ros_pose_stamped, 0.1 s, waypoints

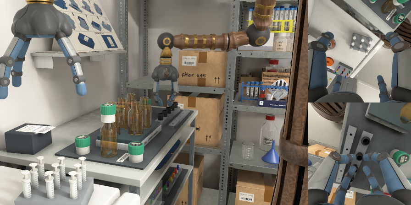R 536 -282 105, 0 0 -100, 96 -26 0, 39, tips 0 -30 179, 30 0 179, 0 29 179, -30 0 179. L 476 451 291, 0 0 -100, -1 -100 0, 195, tips 0 110 179, 110 0 179, 0 -110 179, -110 0 179. Base. Camera -71 910 398, 48 -85 -22, -87 -49 1
right_pose: {position: {x: 0.5356, y: -0.2817, z: 0.1054}, orientation: {x: 0.795, y: 0.606, z: 0.001, w: 0.000}}
right_gripper: {position: 0.0395}
right_thumb: {thumb_x: 0.0000, thumb_y: -0.0296, thumb_z: 0.1789}
right_index: {index_x: 0.0295, index_y: -0.0003, index_z: 0.1789}
right_middle: {middle_x: -0.0004, middle_y: 0.0295, middle_z: 0.1789}
right_ring: {ring_x: -0.0298, ring_y: 0.0000, ring_z: 0.1789}
left_pose: {position: {x: 0.4762, y: 0.4514, z: 0.2911}, orientation: {x: 1.000, y: -0.005, z: -0.001, w: 0.000}}
left_gripper: {position: 0.1954}
left_thumb: {thumb_x: 0.0000, thumb_y: 0.1097, thumb_z: 0.1788}
left_index: {index_x: 0.1098, index_y: 0.0000, index_z: 0.1788}
left_middle: {middle_x: 0.0000, middle_y: -0.1098, middle_z: 0.1788}
left_ring: {ring_x: -0.1098, ring_y: 0.0000, ring_z: 0.1788}
base: {forward: 0.0000, left: 0.0000, turn_left: 0.000}

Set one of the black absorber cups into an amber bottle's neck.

right_pose: {position: {x: 0.5344, y: -0.2811, z: 0.0899}, orientation: {x: 0.795, y: 0.606, z: 0.001, w: 0.000}}
right_gripper: {position: 0.0387}
right_thumb: {thumb_x: 0.0000, thumb_y: -0.0281, thumb_z: 0.1789}
right_index: {index_x: 0.0281, index_y: -0.0003, index_z: 0.1789}
right_middle: {middle_x: -0.0004, middle_y: 0.0280, middle_z: 0.1788}
right_ring: {ring_x: -0.0283, ring_y: 0.0000, ring_z: 0.1789}
left_pose: {position: {x: 0.4760, y: 0.4509, z: 0.2914}, orientation: {x: 1.000, y: 0.000, z: 0.000, w: 0.000}}
base: {forward: -0.0005, left: -0.0002, turn_left: 0.000}
